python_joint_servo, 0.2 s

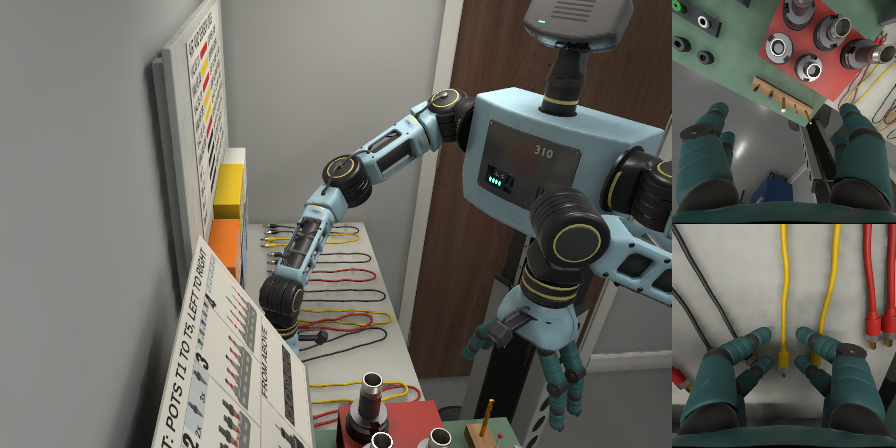R joints 60 19 -88 48 74 -66 -26, 548 -172 826, -2 1 -100, 54 84 0, 24, tips 19 -21 131, 19 20 131, -19 20 131, -19 -20 131. L joints 80 56 -63 102 -92 109 -46, 472 271 1175, 0 0 -100, 0 -100 0, 112, tips 19 66 131, 19 -66 131, -19 -66 131, -19 66 131. Torso joints 825. Base. Camera 952 484 1646, -54 -68 -49, -80 60 5
right.servo_j([1.050, 0.329, -1.538, 0.839, 1.296, -1.155, -0.445])
right.gripper.move(0.024)
right.move_thumb(0.019, -0.021, 0.131)
right.move_index(0.019, 0.020, 0.131)
right.move_middle(-0.019, 0.020, 0.131)
right.move_ring(-0.019, -0.020, 0.131)
left.servo_j([1.401, 0.984, -1.102, 1.782, -1.598, 1.908, -0.800])
left.gripper.move(0.112)
left.move_thumb(0.019, 0.066, 0.131)
left.move_index(0.019, -0.066, 0.131)
left.move_middle(-0.019, -0.066, 0.131)
left.move_ring(-0.019, 0.066, 0.131)
torso.move(0.825)
base.move(0.000, 0.000, 0.000)

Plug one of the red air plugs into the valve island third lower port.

right.servo_j([1.023, 0.275, -1.533, 0.737, 1.295, -1.117, -0.490])
right.move_thumb(0.019, -0.018, 0.131)
right.move_index(0.019, 0.018, 0.131)
right.move_middle(-0.019, 0.018, 0.131)
right.move_ring(-0.019, -0.018, 0.131)
left.servo_j([1.401, 0.984, -1.102, 1.781, -1.598, 1.908, -0.800])
